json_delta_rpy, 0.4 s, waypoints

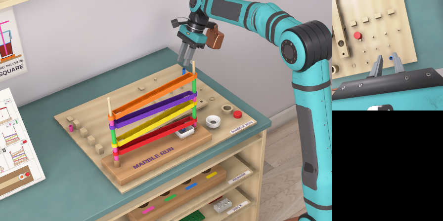R 791 -51 92, 4 41 -91, 100 -10 0, 28. Camera -530 1051 1209, 63 -48 -62, -63 -77 -4

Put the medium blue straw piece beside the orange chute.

{"arm": {"position": {"x": 5.1, "y": -7.2, "z": -51.0}, "rotation": {"roll": -0.3, "pitch": -0.1, "yaw": -0.1}}}
